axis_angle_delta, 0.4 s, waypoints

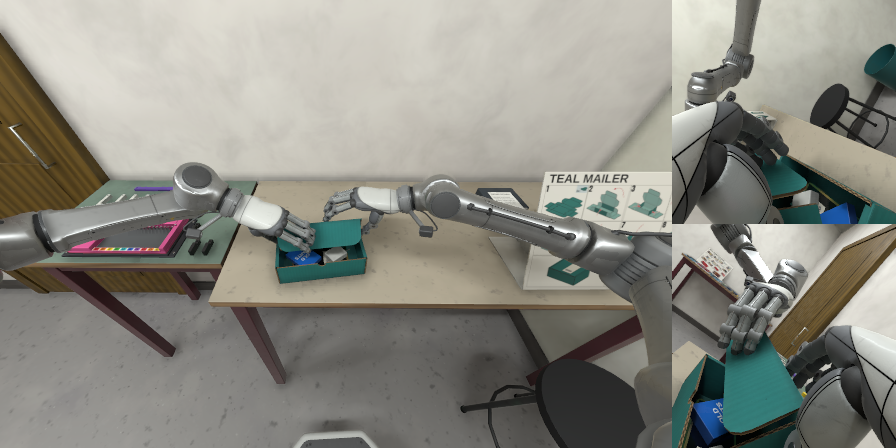R 583 -47 999, 15 52 -84, 14 83 54, 84, tips 10 1 134, 24 103 135, 6 101 135, -11 101 131. L 537 88 987, 20 -40 -89, 43 86 -29, 83, tips 10 -1 134, 25 -100 135, 7 -100 135, -10 -104 131. Base. Camera 138 -4 1423, 73 -3 -69, -5 -100 0

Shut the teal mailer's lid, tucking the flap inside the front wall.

right position: -1.5 -0.3 -2.4; rotation: -0.16 0.12 0.98 12.4; gripper: 7.0; thumb: 0.0 0.3 0.0; index: 0.3 -0.3 0.0; middle: 0.0 -0.1 0.0; ring: 0.0 0.0 0.0
left position: -1.0 0.4 -3.0; rotation: 0.71 -0.33 -0.62 7.9; gripper: 8.2; thumb: 0.0 -0.3 0.0; index: 0.0 0.1 0.0; middle: 0.0 0.0 0.0; ring: -0.3 0.4 0.1
base: 0.0 0.0 0.0
